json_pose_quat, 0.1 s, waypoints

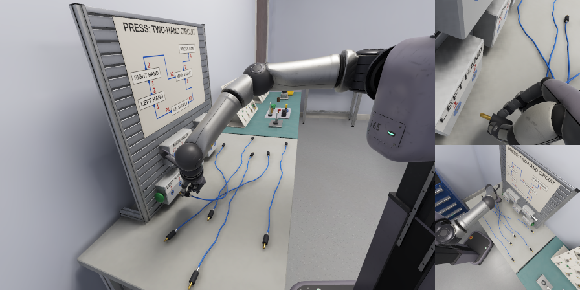R 589 -124 64, 51 3 -86, -52 -79 -34, 2, tips 15 29 104, 14 50 105, 5 38 53, -8 36 47. Base. Camera 437 380 479, 6 -90 -44, -100 -3 -8
{"arm": {"position": [0.589, -0.124, 0.064], "rotation": [0.100, -0.913, 0.310, -0.247], "gripper": 0.002, "thumb": [0.015, 0.029, 0.104], "index": [0.014, 0.050, 0.105], "middle": [0.005, 0.038, 0.053], "ring": [-0.008, 0.036, 0.047]}, "base": [0.000, 0.000, 0.000]}

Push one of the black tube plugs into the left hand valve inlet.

{"arm": {"position": [0.593, -0.127, 0.062], "rotation": [0.098, -0.910, 0.318, -0.247], "gripper": 0.000, "thumb": [0.016, 0.049, 0.096], "index": [0.016, 0.032, 0.097], "ring": [-0.008, 0.036, 0.046]}, "base": [0.001, 0.000, 0.000]}
